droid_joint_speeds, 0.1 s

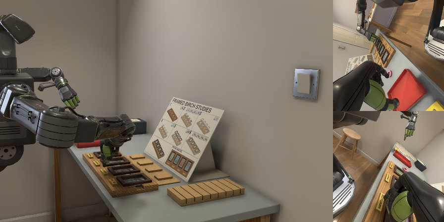R joints 70 79 -82 119 125 -56 -66, 327 -209 59, -3 20 -98, 0 98 20, 0, tips 21 44 80, 17 47 124, 6 44 74, -10 40 66, -22 38 60. L joints 70 106 -64 125 132 -63 -90, 315 335 164, 42 -4 -91, 9 100 0, 38, tips 15 -11 125, 15 -82 125, 6 -44 74, -10 -41 66, -21 -39 60. Torso joints 342. Base. Camera -1 -1382 461, 43 89 -16, 90 -44 3

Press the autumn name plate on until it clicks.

[0.00, 0.00, 0.00, 0.00, 0.00, 0.00, 0.00, 1.00, 0.000, 0.000, 0.000, 0.000, 0.000, 0.000, 0.000, 0.000, 0.000, 0.000, 0.000, 0.000, 0.000, 0.000, 0.000, 0.00, 0.00, 0.00, 0.00, 0.00, 0.00, 0.00, 0.61, 0.000, 0.000, 0.000, 0.000, 0.000, 0.000, 0.000, 0.000, 0.000, 0.000, 0.000, 0.000, 0.000, 0.000, 0.000, 0.000, 0.000, 0.000, 0.00]
